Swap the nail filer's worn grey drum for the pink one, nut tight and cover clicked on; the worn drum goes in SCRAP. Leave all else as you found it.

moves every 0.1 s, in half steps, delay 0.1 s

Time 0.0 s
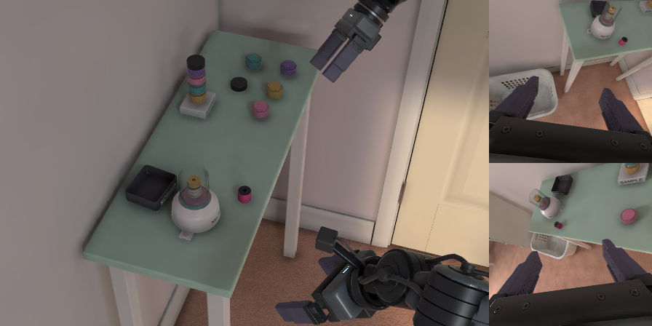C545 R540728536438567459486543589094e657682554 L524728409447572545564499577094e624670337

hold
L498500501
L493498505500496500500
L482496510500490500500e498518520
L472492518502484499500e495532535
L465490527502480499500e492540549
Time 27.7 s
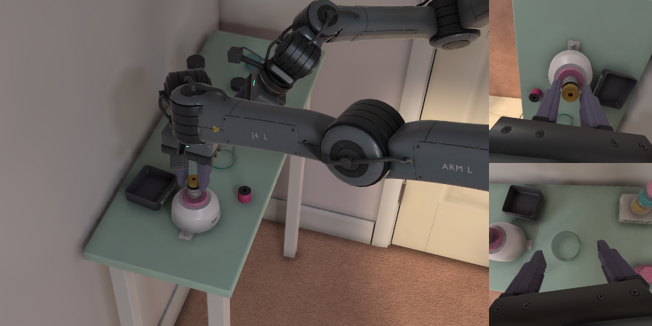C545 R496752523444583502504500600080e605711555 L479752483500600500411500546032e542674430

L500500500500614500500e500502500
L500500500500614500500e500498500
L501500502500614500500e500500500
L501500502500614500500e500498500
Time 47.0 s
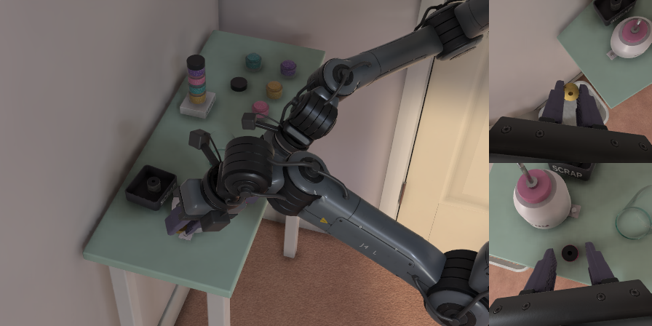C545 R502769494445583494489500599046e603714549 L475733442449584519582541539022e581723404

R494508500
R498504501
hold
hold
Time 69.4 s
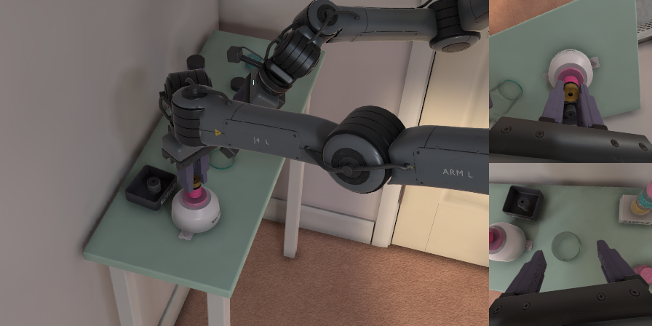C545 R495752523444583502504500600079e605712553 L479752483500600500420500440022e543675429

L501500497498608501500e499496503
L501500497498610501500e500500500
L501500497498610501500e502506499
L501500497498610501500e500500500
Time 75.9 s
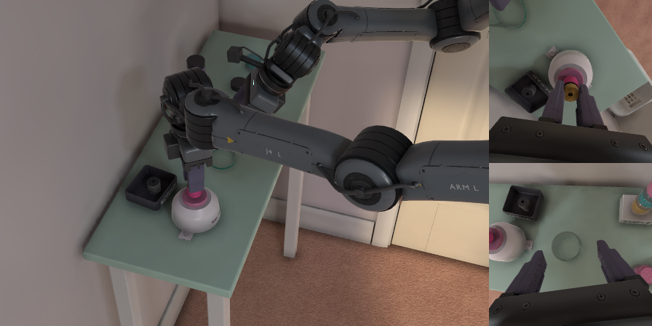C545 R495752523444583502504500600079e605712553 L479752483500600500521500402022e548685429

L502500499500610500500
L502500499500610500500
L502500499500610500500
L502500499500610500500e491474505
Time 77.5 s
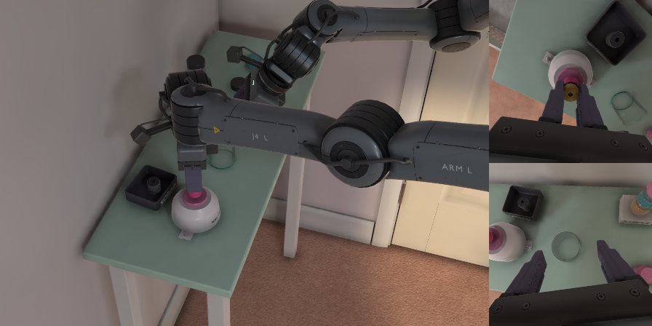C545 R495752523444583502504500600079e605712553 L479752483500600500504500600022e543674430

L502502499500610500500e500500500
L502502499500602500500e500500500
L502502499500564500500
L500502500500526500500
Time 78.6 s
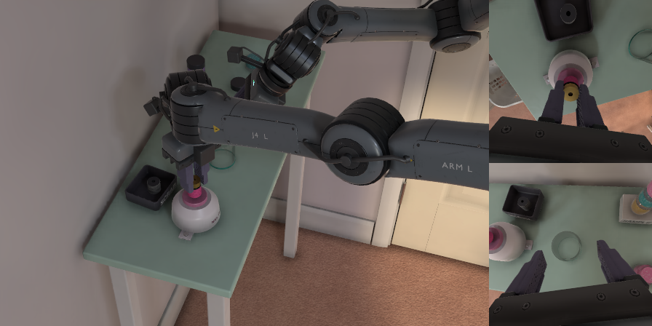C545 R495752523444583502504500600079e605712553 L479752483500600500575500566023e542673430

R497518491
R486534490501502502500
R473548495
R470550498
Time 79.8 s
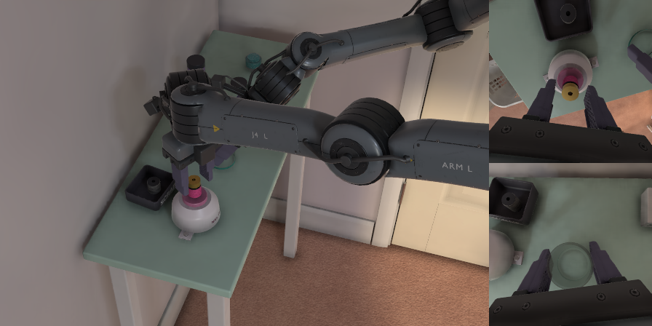C545 R487767521444582503505500600057e599711552 L479752483500600500575500566046e542673430

L500464500500502500500
L500468500
L502480499
L502490499
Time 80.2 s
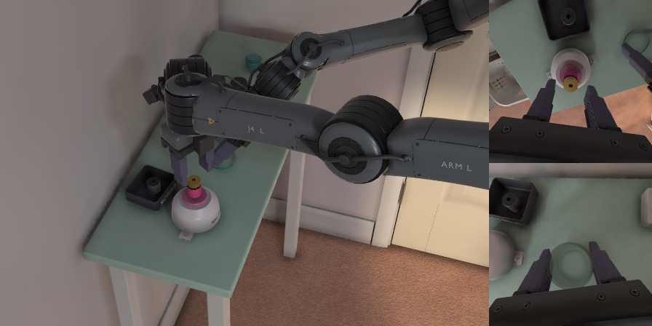C545 R487767521443582503505500600057e599711552 L479745483500600500576500565046e541672429

hold
hold
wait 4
R498498501
hold
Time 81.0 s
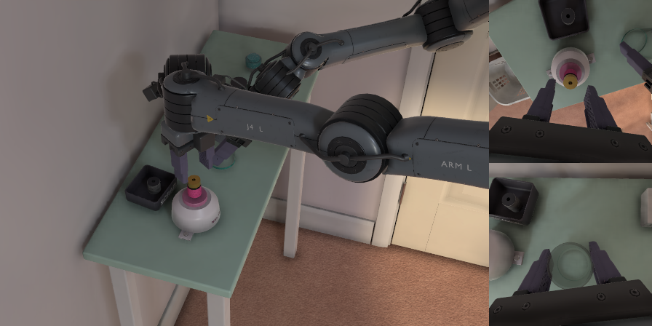C545 R487767521443582503505500600057e599711552 L480744483500600500576500565046e541671429

R500500500
hold
R500498500
R500484500 L497498492501496504500
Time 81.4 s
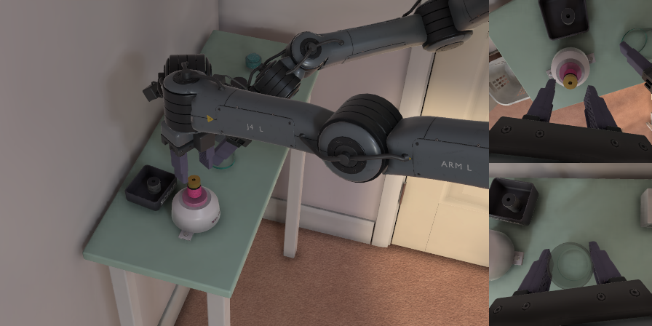C545 R487767521443582503505500600057e599711552 L480744483500600500576500565046e541671429

R498468494500498500500 L497496480505492507500
R491448475500492500500e487500486 L497494461507488513500
R486432454499484498500 L494490447509484520500e523590452
R482424436499478498500 L493488437510482524500e542604458
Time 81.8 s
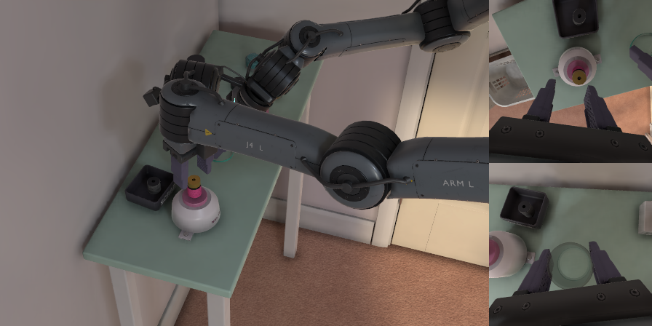C545 R486758517443582500500500600057e598710551 L479742477492600503571503570046e542679424

R479426429500476500500 L493488432512480523500e558602465
R476434426500478500500 L493486431514480523500e563590467
R477446428500482500500 L492486429514480523500e560580460
R482470443500490500500 L491486427516478522500e556572449
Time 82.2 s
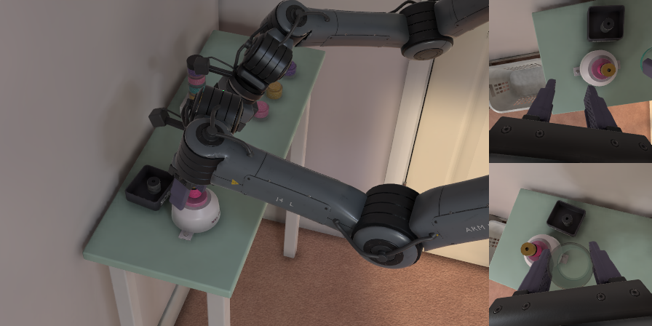C545 R481742502444582491483500599057e588708543 L477739463472595511558507581046e553701416

R489492462 L493486431516480522500e552562435
R496500482 L495486436516482522500e547552428
L495486443517484519500e538538427
L496488457513488514500e524522443
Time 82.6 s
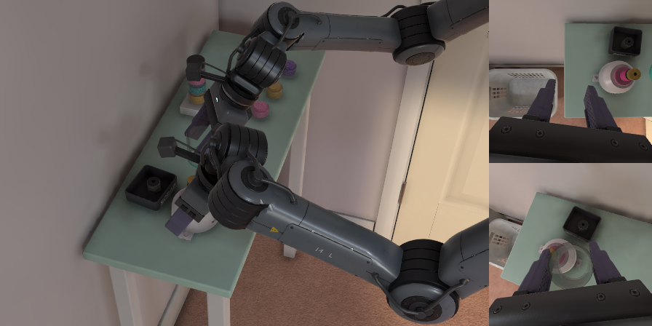C545 R479740494445583489481500598057e583707537 L476736447455588517544505589046e565715402

L495492474507494508500
L497496491503498503500
L499500498
R500500500
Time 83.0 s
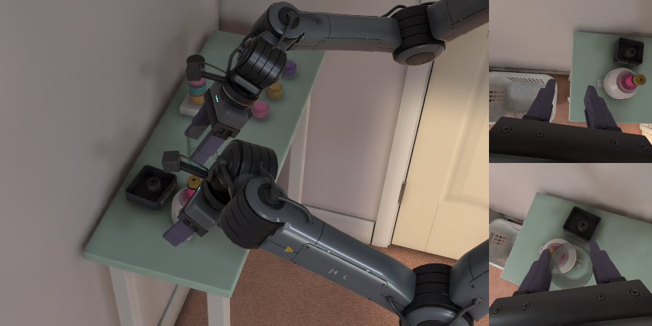C545 R479740494445582489481500598057e583707537 L476734442449584520540503591046e569718394

hold
R499500496
R495500485
R489500470
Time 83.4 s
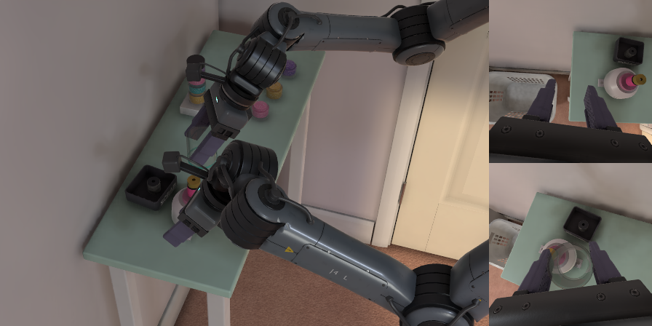C545 R479740494445583489481500598057e583707537 L476735442450584520540503591046e569718394

R483506451
R481518441
R488538460
R497554486
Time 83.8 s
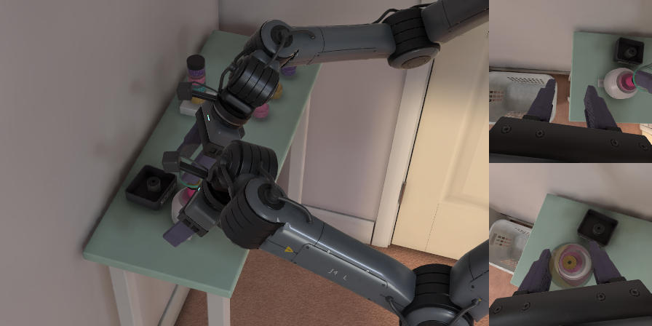C545 R475743483445583489480500598057e579706532 L475734442449584519540503591046e569718394

R503552501
R503538501
R500528500
R503526501
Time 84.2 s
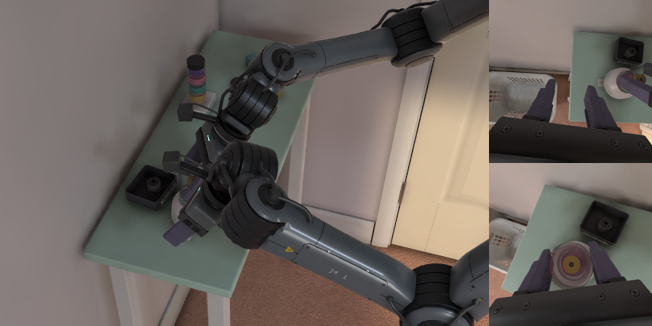C545 R475753482445583489481500598057e580706534 L476734442450584520540503591046e569718394

R505522502
R509526501
hold
R509526501
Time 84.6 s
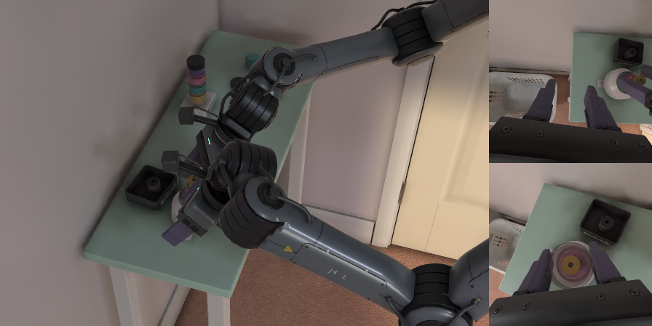C545 R475755483444582489481500598057e581706534 L475734442449584520540503591046e569718394

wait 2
R504518501
R503510501
R500500500e499502492
R497494499
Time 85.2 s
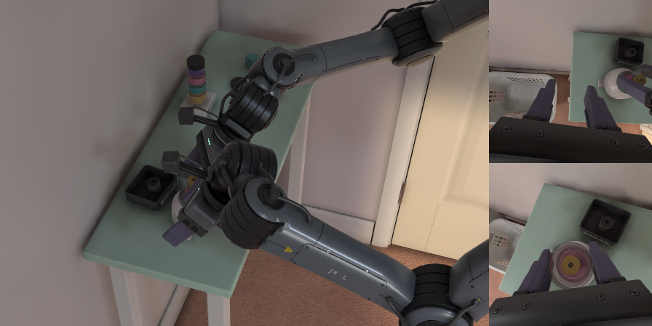C545 R475755483444582489481500598057e580706534 L475735442450584520540503591046e569718394

R497492499
hold
hold
R497494499500500500523
R497496499
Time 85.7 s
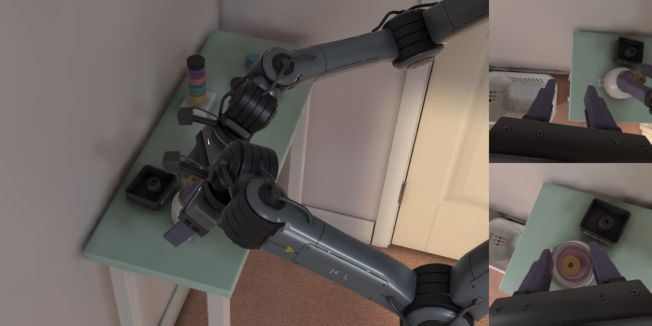C545 R475755483444582489481500598057e580707533 L476735442450584520540503591046e569718394

R497498499
hold
hold
hold
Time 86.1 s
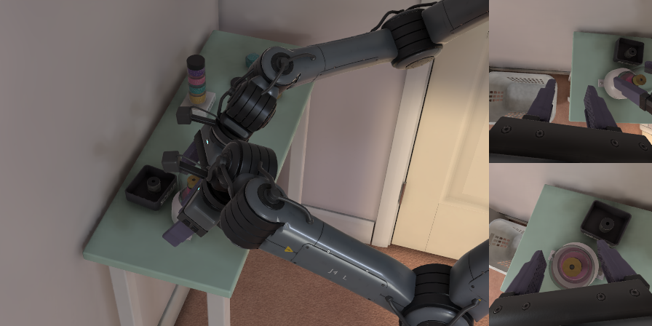C545 R475754482444582489481500598080e580706533 L475734442449584520540503591046e569718394

R501502502
hold
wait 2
R504492501
R511480502
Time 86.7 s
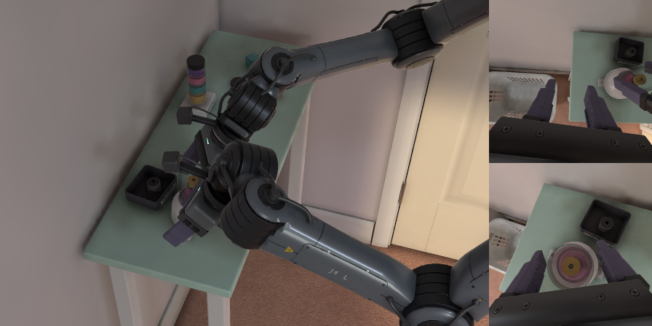C545 R475754483444582489481500598080e580706533 L476734442450584520540503591046e569718394

R525462504
R534446505
R541434507
R542428506e514520472
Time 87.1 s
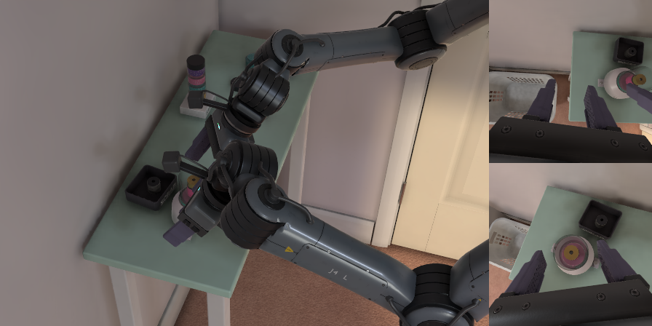C545 R481744484444582489481500598080e583708534 L476735442450584520540503591046e569718394

R541432507
R535440505
R524452502e501518413
R516474503e512522396
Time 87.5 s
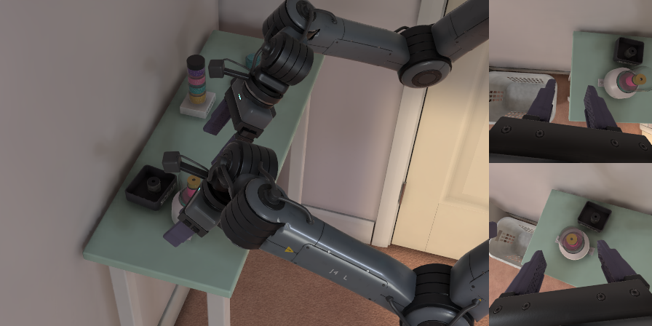C545 R489729485444582489481500598080e585712527 L476734442450584520540503591046e569718394

R511494500e512514432
hold
R499500503502500499500
hold
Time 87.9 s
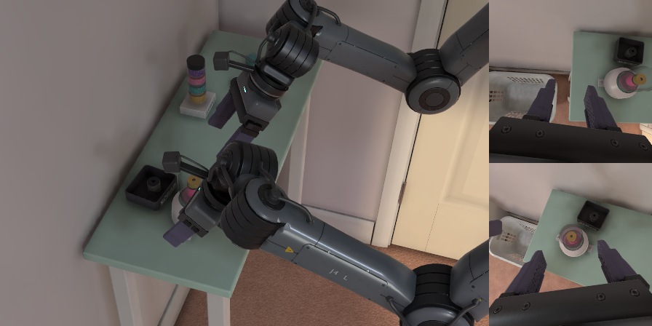C545 R491728486444582489481500598080e587715513 L476734442450584520540503591046e569718394

hold
hold
hold
hold
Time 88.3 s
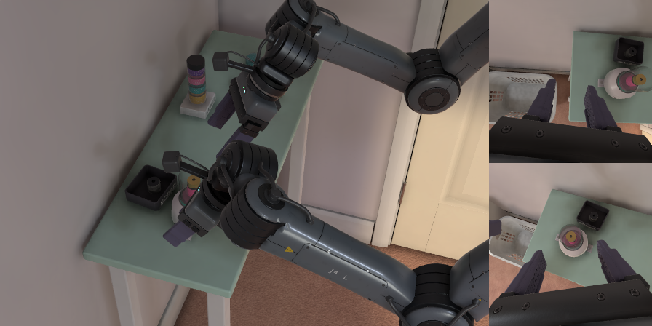C545 R491728486445583489481500598080e587715513 L476734442450584520540503591046e569718394

hold
hold
hold
hold
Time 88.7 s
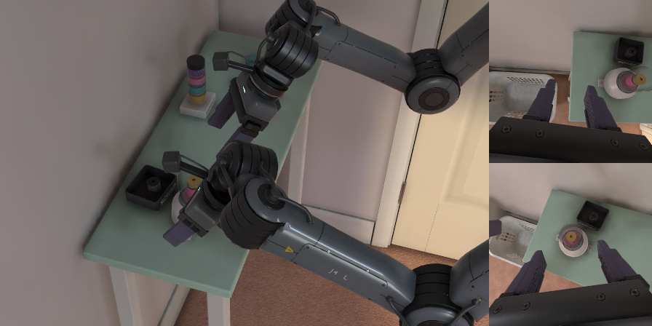C545 R491728486445583489481500598080e587715513 L476734442450584520540503591046e569718394

hold
hold
hold
hold
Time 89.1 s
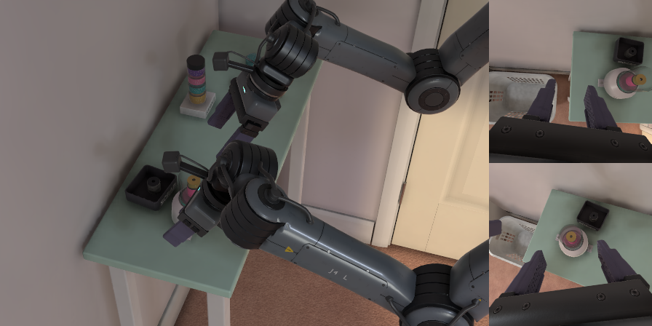C545 R491728486445583489481500598080e587715513 L476734442450584520540503591046e569718394

done
